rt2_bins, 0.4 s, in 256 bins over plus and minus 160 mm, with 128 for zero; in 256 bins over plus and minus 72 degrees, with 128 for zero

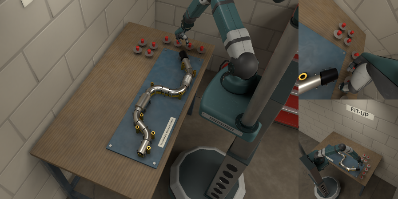R 511 -369 988, -36 -13 -93, 92 -20 -33, 27, tips 15 18 124, 15 76 125, 6 43 74. Base. Camera -69 853 2162, 34 -49 -80, -82 -57 0

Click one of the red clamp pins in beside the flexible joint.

0 175 79 123 135 102 88 183 128 128 128 128 128 128 128 128 128 128 128 128
